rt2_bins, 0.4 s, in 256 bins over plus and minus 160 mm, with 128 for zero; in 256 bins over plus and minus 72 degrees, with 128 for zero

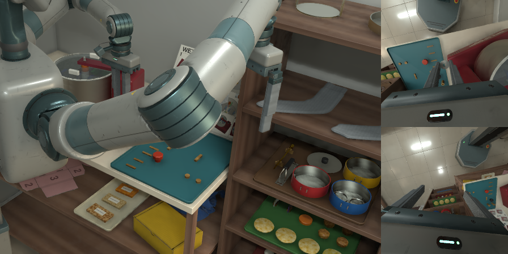R 400 -451 495, 0 0 -100, 0 100 0, 128. L 431 153 231, 1 -1 -100, -31 95 -1, 28. Base. Camera -260 -1080 1012, 54 66 -53, 80 -60 7

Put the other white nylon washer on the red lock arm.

0 128 128 128 128 128 128 0 130 187 178 128 128 126 228 128 128 128
